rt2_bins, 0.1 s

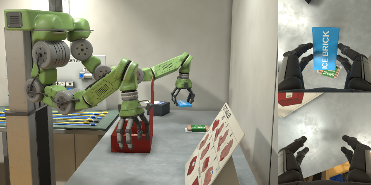R 449 -367 150, 12 -6 -99, -42 -91 0, 96, tips 18 -56 146, 18 56 147, -18 56 147, -18 -56 147. L 604 459 127, -5 15 -99, 94 34 1, 65, tips 19 42 147, 18 -39 147, -18 -39 147, -18 42 147. Base. Camera 624 -1525 531, -14 98 -17, 99 14 -1

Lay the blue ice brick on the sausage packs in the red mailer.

0 128 128 128 128 128 128 61 128 128 128 128 128 128 128 128 128 128 128 128 128 128 128 128 128 128 153 128 128 128 128 128 128 128 128 128 128 128 128 128 128 128
